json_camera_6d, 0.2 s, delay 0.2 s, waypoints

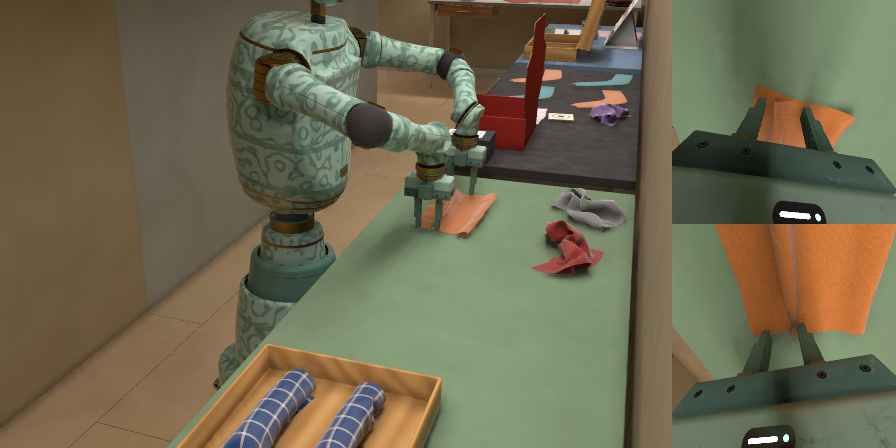R 223 -1 1848, 1 93 38, 94 12 -32, 36. L 340 -97 2071, -2 92 38, 93 16 -33, 49. Base. Camera 1512, 0 -93 -38
{"right": {"position": [0.223, -0.001, 1.848], "rotation": [0.343, -0.356, 0.869, 0.939, 0.125, -0.320], "gripper": 0.036}, "left": {"position": [0.340, -0.097, 2.071], "rotation": [0.365, -0.346, 0.864, 0.931, 0.159, -0.330], "gripper": 0.049}, "base": [0.000, 0.000, 0.000]}

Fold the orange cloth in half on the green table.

{"right": {"position": [0.226, -0.001, 1.847], "rotation": [0.338, -0.358, 0.870, 0.941, 0.120, -0.316], "gripper": 0.032}, "left": {"position": [0.342, -0.090, 2.073], "rotation": [0.365, -0.346, 0.864, 0.931, 0.158, -0.330], "gripper": 0.049}, "base": [0.000, 0.001, 0.000]}
